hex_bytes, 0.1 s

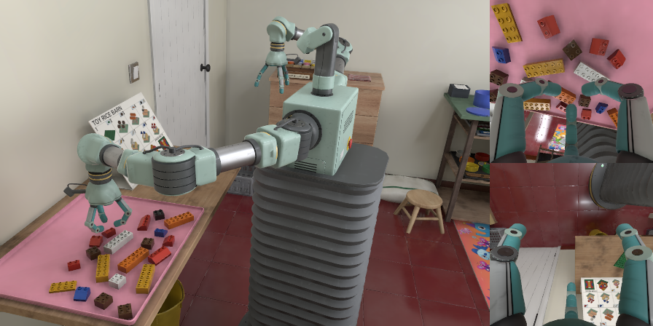R 143 445 1749, 0 100 0, -70 0 -71, 142, tips 0 -82 147, 71 41 147, -71 41 147. L -371 668 979, 1 100 0, -57 0 82, 34, tips 0 25 132, 22 -13 132, -22 -13 132. Base. Camera 777, 1 42 91, 100 -3 0

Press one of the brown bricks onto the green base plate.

8008008008008008000008008008008008008008008008008658488817FE7F779EC26800800800800800800800800800800800800
